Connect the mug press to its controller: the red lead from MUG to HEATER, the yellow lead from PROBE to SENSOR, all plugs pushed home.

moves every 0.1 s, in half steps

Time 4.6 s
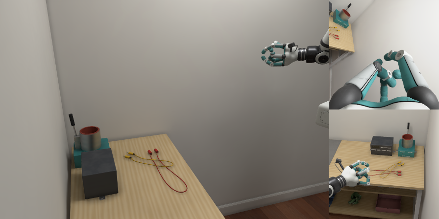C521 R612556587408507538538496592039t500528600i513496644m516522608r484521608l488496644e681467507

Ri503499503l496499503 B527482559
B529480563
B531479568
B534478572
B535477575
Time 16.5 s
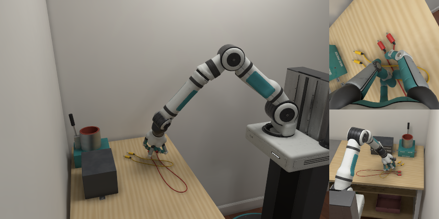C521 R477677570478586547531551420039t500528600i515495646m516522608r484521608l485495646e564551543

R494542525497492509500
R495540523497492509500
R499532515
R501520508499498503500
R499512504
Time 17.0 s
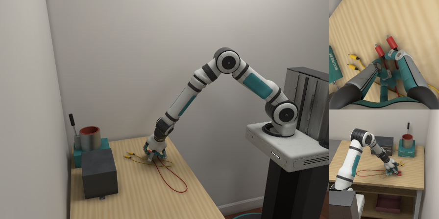C521 R476686574472585544532551420039t500528600i515495646m516522608r484521608l485495646e561555546

R501506502
R502502499
R502502499
Ri501500501
Ri501501501
Ri502502502
hold
R501500502t500500499i503503502
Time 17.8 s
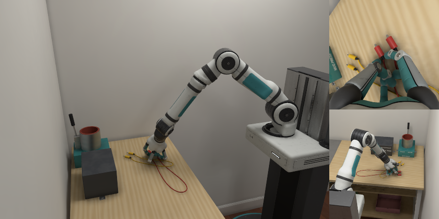C521 R476686574472585544532552420039t500528600i515495647m516522608r484521608l485495646e560555546

R499498504504498492500i504503501
R497496505508498485500
R499498503506500487500i504501500
Rt500500501i502499499
Ri500497499
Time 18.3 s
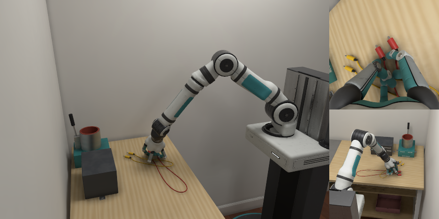C521 R475686575478585547536552423039t500528599i518497647m516522608r484521608l485495646e558557545

Ri498497499
Ri498499500
Rt500500499i498500500
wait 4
R502498499t500500501
hold
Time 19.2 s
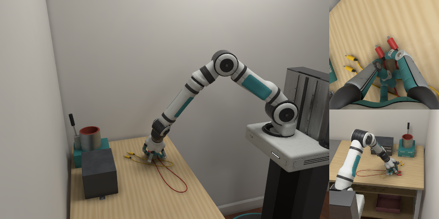C521 R476686575478585547536552423039t500528600i516495646m516522608r484521608l485495646e558557545

hold
hold
Rt500500499i495502500l505501500
hold
Ri495502499
Ri493502497l506502498
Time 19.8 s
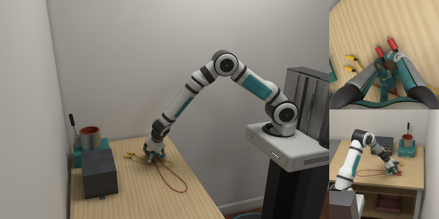C521 R476686575478585547536552423039t500528599i511496647m516522608r484521608l489496646e558557545

Rt500500501i493502497l507502497
Ri493502497l507502497
Ri492502496l508502497
hold
Ri492501496
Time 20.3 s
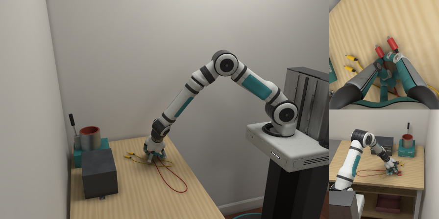C521 R476686575478585547536552423039t500528600i510498647m516522608r484521608l490497647e559557545

Rt500500499
Rl507501496
hold
hold
R503494501
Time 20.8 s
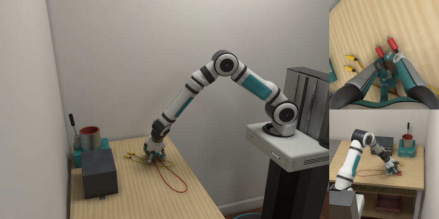C521 R476686575478585547536552423039t500528599i510498647m516522608r484521608l490497647e559557545

R502490499
R500484500
R501478502
R503470501
R503466501
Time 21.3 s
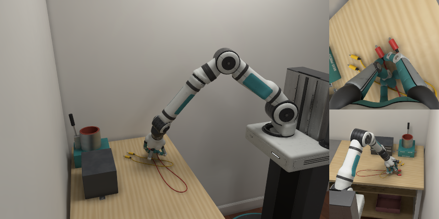C521 R476681575478585547536552423039t500528599i510498647m516522608r484521608l490498647e561554545

R500476500
hold
hold
hold
R503476497502490506500t500500501
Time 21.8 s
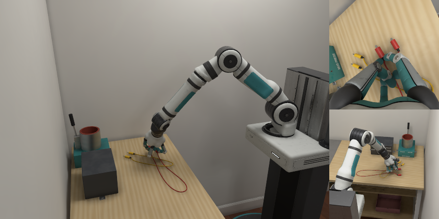C521 R476678575478585547536552423039t500528599i510498647m516522608r484521608l490498647e562553545

R503456489504476511500
R501460464503462514500
R499476441503450514500
R496488432499444511500
R496494432494440508500
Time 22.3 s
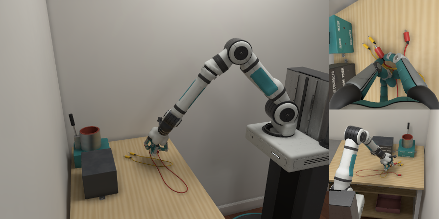C521 R474670563453581535556559442039t500528600i510498647m516522608r484521608l490498647e572544543

R497496434491440505500
R497496434488440502500
R496498444489448499500
R498498467493466498500
R498496488
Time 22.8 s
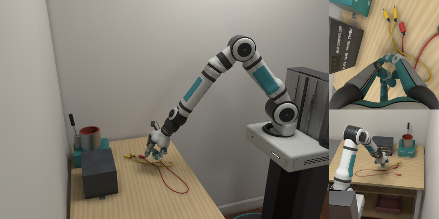C521 R473670546442582503577556470039t500528600i506498645m516522608r484521608l493498645e575541545

hold
hold
R501498502
hold
hold
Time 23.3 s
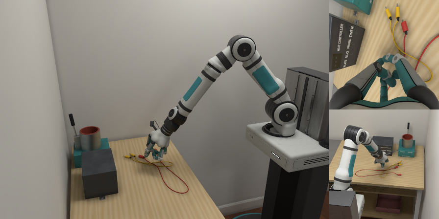C521 R472670546442582502578556471039t500528600i506498645m516522608r484521608l493498645e575541545

Ri508497502l492497501
hold
Ri509497502
hold
Rl498499501
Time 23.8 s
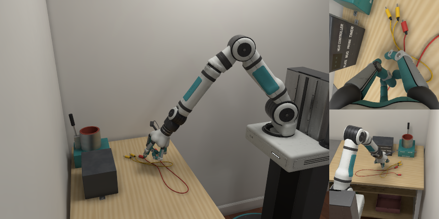C521 R472670546442582502578556471039t500528600i515495647m516522608r484521608l485495646e575541545

Ri501500500
hold
hold
hold
R515500518502514499500
R527500537504530499500
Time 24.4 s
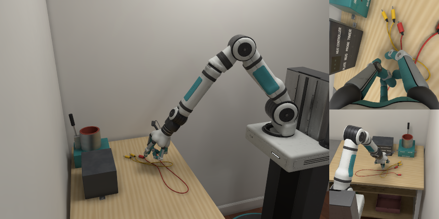C521 R474670548443582507575556465039t500528600i515495646m516522608r484521608l485495647e575541545

R533500548506544498500
R535502549508554497500
R536504551506560494500
R537504555507566489500
R533508556506566485500
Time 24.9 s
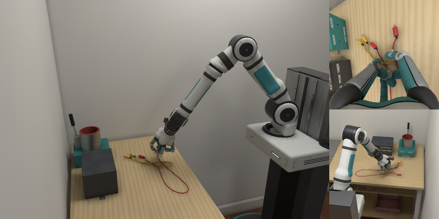C521 R484671564461583539551555434039t500528600i515495646m516522608r484521608l485495647e575541543

R528516552501560485500
R516522543500544487500
R504526530500524494500
R497522518499510498500
R499512509
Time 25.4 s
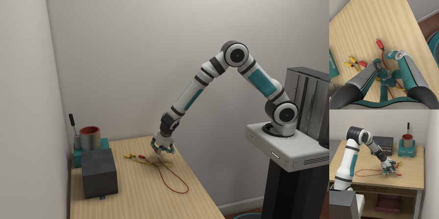C521 R487677572479586547534551421039t500528600i515495646m516522608r484521608l485495647e568547544

hold
R503498501500500500500
hold
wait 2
R498506507499500503500
R495514516497500505500
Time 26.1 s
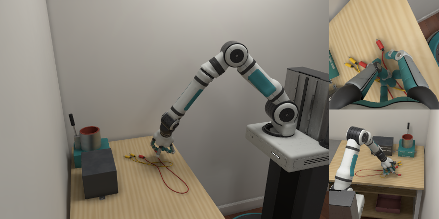C521 R487678573479586547534551421039t500528600i515495646m516522608r484521608l485495647e567548545

R492524526497500509500
R491530530496498512500
R494526521495498510500
R499518511
R501510504
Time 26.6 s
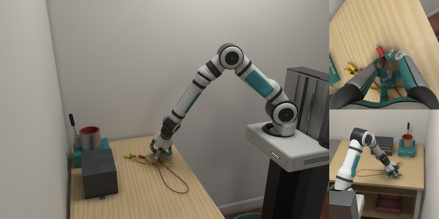C521 R484685578472585544530551420039t500528600i515495646m516522608r484521608l485495647e564551548

R501506502
R502504499
R502502499
hold
hold
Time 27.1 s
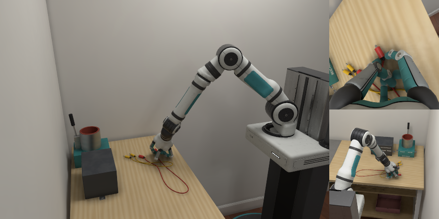C521 R484686578472585544530551420039t500528600i515495646m516522608r484521608l485495647e564551548

hold
R501498502503500491500i500500501
R500496500507500483500i500499501
R499496498506500487500
Ri500500499
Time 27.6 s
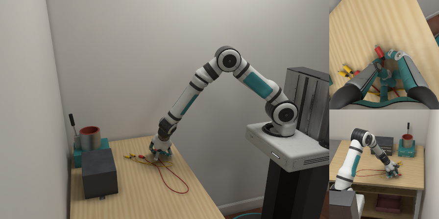C521 R484686578479586547535551422039t500528600i516494647m516522608r484521608l485495647e562553547

Rt500500499
hold
hold
Ri498501500l502501500
Ri495502500l505502499
Rt500500501l505502499
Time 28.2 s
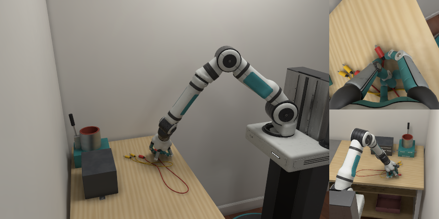C521 R484686578479586547535552422039t500528599i514495647m516522608r484521608l486495647e562553547

Ri494502499l506502498
Ri493502497l506502498
Ri492502497l507502497
Rt500500499i492502496l507502497
Rl508502496
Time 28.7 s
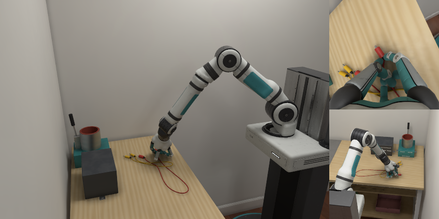C521 R484686578479586547535552422039t500528600i511497647m516522608r484521608l490497646e562553547

hold
hold
R501496502
R503492501t500500501
R503484501
